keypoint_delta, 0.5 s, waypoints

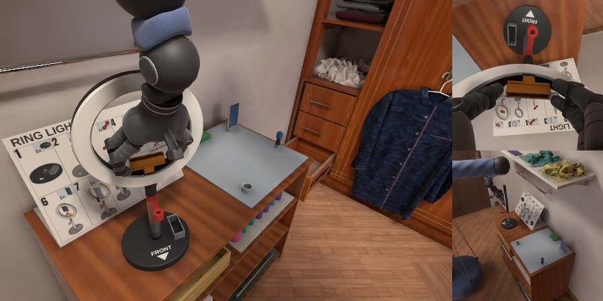R -141 330 448, -28 88 39, -85 -4 -53, 79, tips 0 -51 177, 15 50 178, -15 51 179. Base. Camera 617, 4 56 83, 100 -7 0

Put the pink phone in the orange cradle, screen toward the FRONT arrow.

R549484447509506494490496500t500496500i500504500m500503500 B500500500
